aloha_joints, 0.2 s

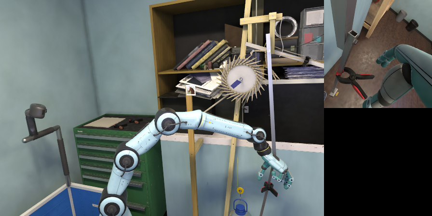R joints -28 22 21 68 -16 45 39, 959 358 852, -17 4 -98, 99 -2 -17, 102, tips 18 -5 148, 28 116 150, 8 116 149, -12 48 79, -26 46 71. Camera 904 -791 1512, -40 89 -23, 92 39 -8
[-0.489, 0.392, 0.366, 1.178, -0.283, 0.792, 0.677, 0.90, 0.018, -0.005, 0.148, 0.028, 0.116, 0.150, 0.008, 0.116, 0.149, -0.012, 0.048, 0.079, -0.026, 0.046, 0.071]

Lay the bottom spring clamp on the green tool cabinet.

[-0.495, 0.387, 0.408, 1.217, -0.310, 0.720, 0.718, 0.84, 0.018, -0.001, 0.148, 0.028, 0.112, 0.150, 0.008, 0.111, 0.149, -0.012, 0.048, 0.079, -0.025, 0.046, 0.071]
